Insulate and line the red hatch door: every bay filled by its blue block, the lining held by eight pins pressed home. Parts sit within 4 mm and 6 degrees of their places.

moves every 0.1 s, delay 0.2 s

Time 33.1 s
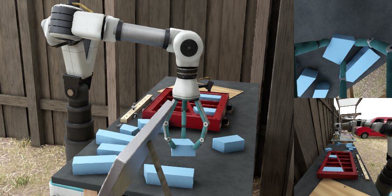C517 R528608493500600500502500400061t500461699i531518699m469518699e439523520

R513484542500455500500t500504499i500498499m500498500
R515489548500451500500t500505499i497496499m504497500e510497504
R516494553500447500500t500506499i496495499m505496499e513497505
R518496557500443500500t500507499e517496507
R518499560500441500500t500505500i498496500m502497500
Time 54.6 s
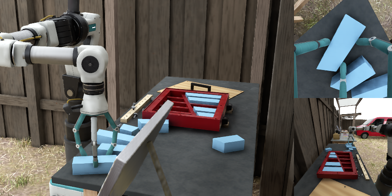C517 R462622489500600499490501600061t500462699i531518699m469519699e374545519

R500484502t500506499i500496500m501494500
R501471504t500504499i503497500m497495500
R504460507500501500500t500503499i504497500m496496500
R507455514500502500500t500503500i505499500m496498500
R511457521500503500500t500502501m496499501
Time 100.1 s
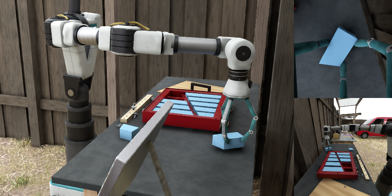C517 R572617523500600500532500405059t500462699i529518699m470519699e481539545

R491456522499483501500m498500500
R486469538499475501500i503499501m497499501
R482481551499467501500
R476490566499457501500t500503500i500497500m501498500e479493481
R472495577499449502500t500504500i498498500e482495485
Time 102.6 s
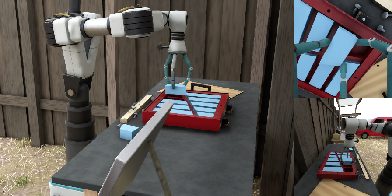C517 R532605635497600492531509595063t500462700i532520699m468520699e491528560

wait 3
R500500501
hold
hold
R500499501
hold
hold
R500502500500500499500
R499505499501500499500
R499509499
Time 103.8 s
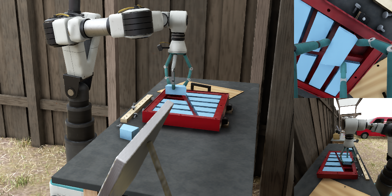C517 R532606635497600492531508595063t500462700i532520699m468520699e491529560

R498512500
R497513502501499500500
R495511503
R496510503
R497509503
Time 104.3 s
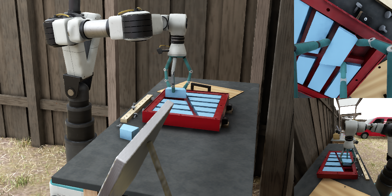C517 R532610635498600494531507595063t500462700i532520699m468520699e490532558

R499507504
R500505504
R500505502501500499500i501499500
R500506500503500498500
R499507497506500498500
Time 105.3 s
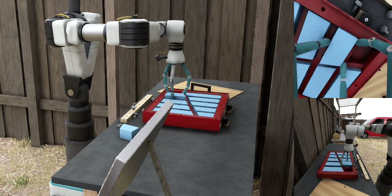C517 R531616635501600501531498595063t500462700i532520699m468520699e487537553

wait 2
R499499501t500501500
Rt500499500m500499500
Ri501501500m499501500
Rt500498500i502501500m498501500
Rt500498500i503502500m497502500
Rt500497500i503501500
hold
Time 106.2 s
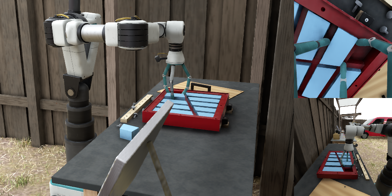C517 R531616635501600502530498595066t500460700i533520699m466520699e487538553

Rt500499500i503501500m499500500
hold
Ri503501500
R498495499i504501500
R496488496
R492481489500501500500
R486479479i500500501
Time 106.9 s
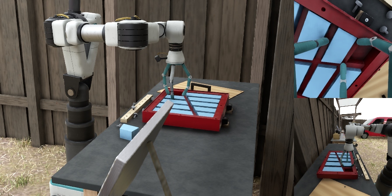C517 R531615634501600502530498595072t500458700i537522699m464521699e487537552

R479481466500503500500i499499500e472488469
R471485453499504500500
R465488442499506500500
R459492432499507501500m499500500
R455494426499508501500
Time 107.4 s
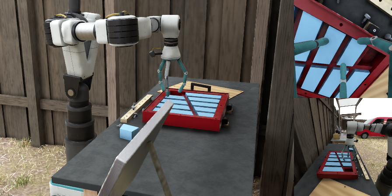C517 R521608617502600502535498594071t500458700i537521699m464521699e475533539

R453495423499508501500e419502450
R452495423499508501500e412501455
R452495423498508501500
R452495423498509501500
R452496422498509501500
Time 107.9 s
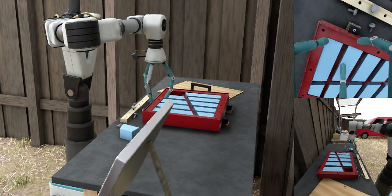C517 R505606588501600501544498590072t500458700i537521699m464521699e443533519

R454497425499508501500
R457499431499506501500
R464503443499504501500
R473507459
R483508474
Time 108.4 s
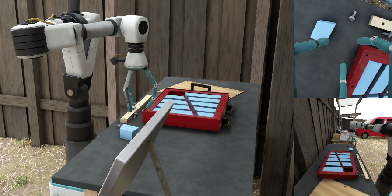C517 R487606559501600501553499585072t500458700i537521699m464521699e407538513

hold
hold
R499500500
hold
hold
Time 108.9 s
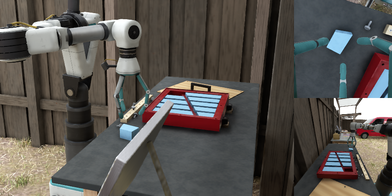C517 R483608552500600500554500584072t500458700i537521699m464521699e400540513

R500508501499501500500t500499499i501501500m498501500
R500517500
R500527500t500499500
R500531500500501500500
R499530500
R500524501
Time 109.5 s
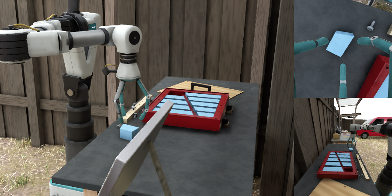C517 R483615551500600499555501584074t500456699i537522699m462522699e400541513

R500515501
hold
hold
hold
hold
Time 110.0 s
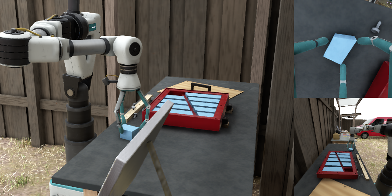C517 R483622551500600500555500584074t500456699i537522699m462522699e400543513

Rt500503500i498499500m502499500
Rt500505500i496498500m504498500
Rt500505500i496498500
Ri496497500m504497500
Rt500511498i486492498m514492498
Rt500517496i480488495m520488495
Rt500512498i487491497m512492498
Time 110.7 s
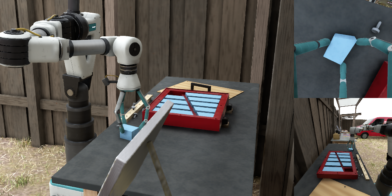C517 R483622551500600500555500584064t500461700i533519699m467519699e400543513

Rt500508499i496491499m499497500
R499497502t500505499i501492499m494498501
R500489502t500504500i503493500m493499501
R500479502500502500500t500503500i503496500m493500501
R502467505500506500500t500503500i503498501e502490500
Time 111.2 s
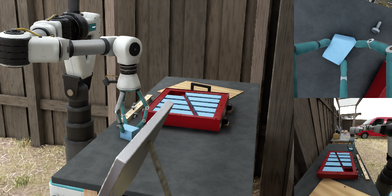C517 R483622551500600500555500584057t500462699i529519699m473517698e400543513

R504460509500511500500t500502500i502500500m497500500e504487499
R507458515500517500500
R510462521500523500500i501500500m498500500
R514468528500530500500
R518475534500535500500m499499500
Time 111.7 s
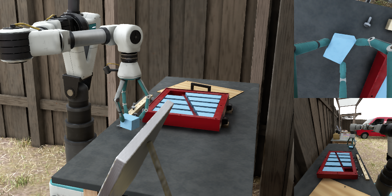C517 R485608555500600500568500573063t500461700i532519699m467519699e404538513

R521482540500539501500i500498500m500499500
R525488546500543500500i499499500m501499500e549486504
R528493554500549500500e559485509
R531497560500555500500t500501500i501500500e564484513
R533498564501558500500m499500500
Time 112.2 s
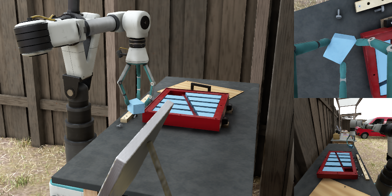C517 R493601568500600499594501534063t500461700i532519699m467519699e423533514

R535499565501560500500
R534499565501560500500
R534499565500561500500e566487533
R534499566500561499500t500503500i499498500m501499500e562486536
R535499566500561499500m502499500e559485540
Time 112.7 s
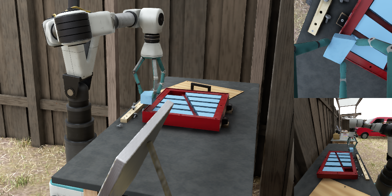C517 R508601596498600500586501449064t500461700i532519699m467519699e452527525

R535499566500560499500
R533499562500558499500i499499500m500498500
R525499549500545499500i500499500
R516499533501531499500t500502499m499499500
R509499520501519499500
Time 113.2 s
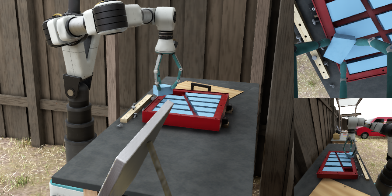C517 R520601619499600500529500404062t500462700i532519699m468519699e475521543

R507499514501513499500
R506499513500511500500t500501500
R506499513500510500500
R506499513500511500500
R505499513500510499500i501500500
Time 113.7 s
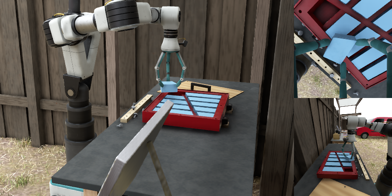C517 R525601627499600501503501400063t500461699i532519699m467519699e480521548

R505500515500510500500e507489513
R503501519500508501500e502452526
R505500517500510500500t500503500i499498500m501499500e494416544
R512501523500515500500e491397570
R521503531500520499500e493403596
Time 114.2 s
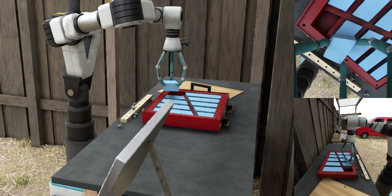C517 R527601633499600501490501400063t500461699i532520699m467519699e482508556

R523508533500518499500t500502500i500499500e499433592
R520512527499512498500m500499500e503465569
R512511516e505489538
Re503498516
R501502503
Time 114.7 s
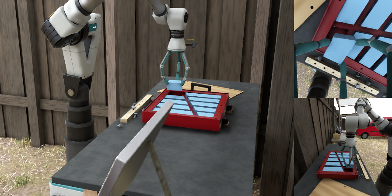C517 R533604644499600500470500405063t500462700i532519700m468520699e482483587

Rt500501500m499499500
hold
hold
Ri501500500
Ri500499500
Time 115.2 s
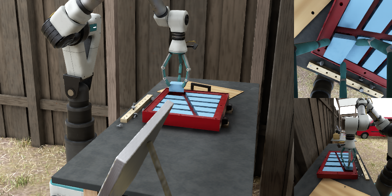C517 R534605645500600501469500405063t500461700i532519700m467519699e482482588

R500501502500500501500
R500503503499500501500
R500507503
R499511503499500501500
R498512504e506504509
R497511506e504500513
R497510506e503499513
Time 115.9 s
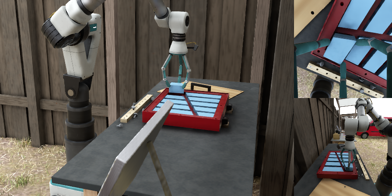C517 R534608645499600500469499405063t500461700i532519700m467519699e484484590

R497510505e503501509
R498512502e504503507
R500512500e504504506
R500509500e504504504
Re503504500
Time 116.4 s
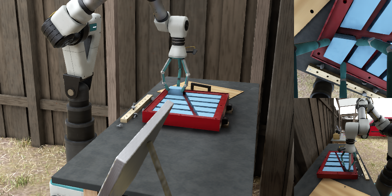C517 R534613646498600500469499405063t500461700i532519700m467519699e485484595

hold
hold
hold
Rt500501500
Rt500501500i500499500m501500500
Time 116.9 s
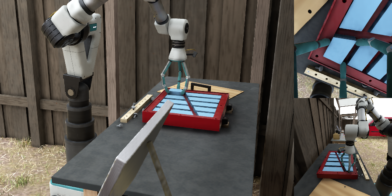C517 R534615646498600500469499405063t500461700i532519700m467520699e485484595

Rt500499500i501500500m499500500
Rt500498500i502501500m498501500
Rt500497500i503502500m497501500
Rt500497500i503502500m497502500
Rt500497500m498501500
Rt500497500
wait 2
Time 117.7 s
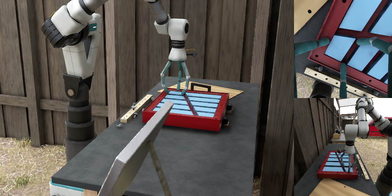C517 R534615646498600500469499405071t500458700i535521700m464521699e485484595

R499498501
R499492499500498500500
R499487496500493500500
R499484492500480500500t500501500i501500500
R498485488500466500500e497506472
R498488486500453500500e498510467
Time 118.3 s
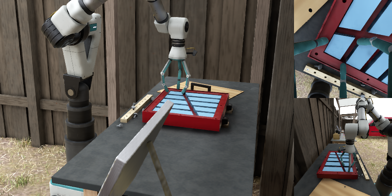C517 R534611644499600500481499402072t500457700i536521700m464521699e484484592

R498490485501446500500t500501500e499514465
R498492485501443500500
R497494484501441500500
R498495484500441500500
R497495483500440500500e497519467
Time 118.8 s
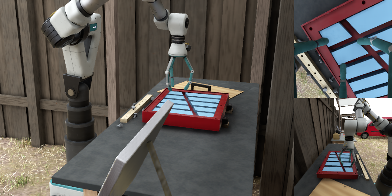C517 R533608639499600500546500411071t500458700i536521700m464521699e483489578

R498495483500440500500e496518470
R498496484500440500500e496518472
R497497483500441500500e495518472
R497498483500441500500e494518472
R498497483500440500500e494518474
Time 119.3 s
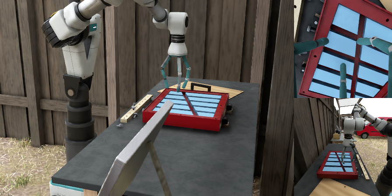C517 R532607631499600500598500482071t500458700i536521700m464521699e481496566

R497498483500440500500e494518476
R498498484500440500500e493516477
R497499483500443500500e492516477
R497498481500451500500e490514477
R497498483500462500500e491512481
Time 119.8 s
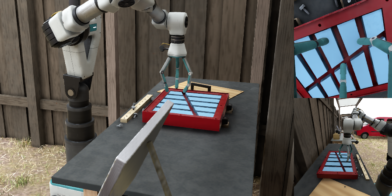C517 R532606624500600500585500553071t500458700i536521700m464521699e479502556

R498498488500477500500
hold
hold
hold
hold
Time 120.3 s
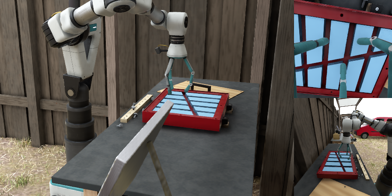C517 R531606619500600500563500578071t500458700i536521700m464521699e476505551

hold
R499497501e500504497
R499492501e500509493
R499485501e499509491
R499478501e499506491
R500471502e498501493
R500466502e497496494
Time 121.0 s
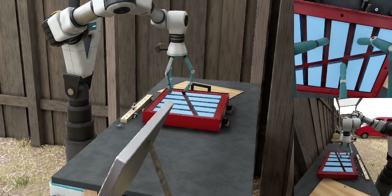C517 R531603619500600500563500578071t500458700i536521700m464521699e476507549

R500463501e497493495
R499464501e497490496
R499467501e497487497
R499468501e497485498
R500469501e498485499
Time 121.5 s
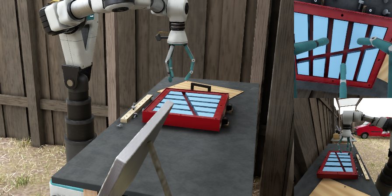C517 R531588619500600500563500578071t500458700i536521700m464521699e475503548

R500471501e498485498
R500472501e498486498
R500471502e499485499
R499471501e499485499
R499471502e499485499
